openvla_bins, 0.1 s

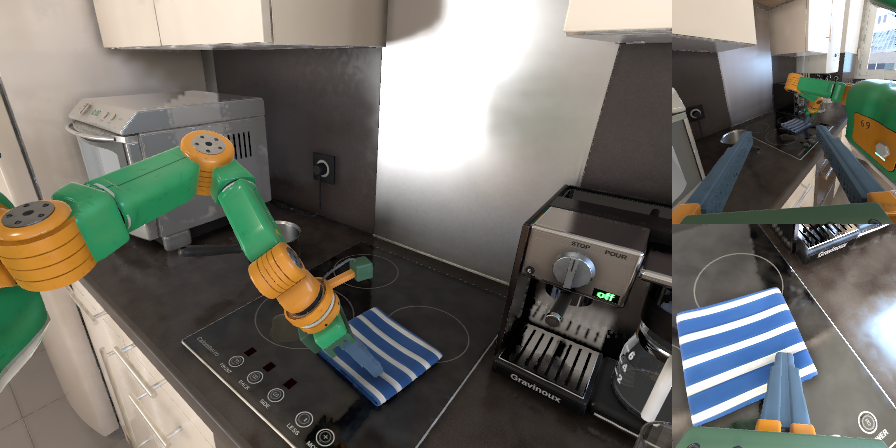R 56 213 558, 56 69 46, 24 40 -88, 0. L -599 -106 602, 100 8 -2, -5 36 -93, 80. Camera 457, 0 -91 -41

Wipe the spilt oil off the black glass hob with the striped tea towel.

130 122 128 130 125 127 0 128 128 128 128 128 128 255
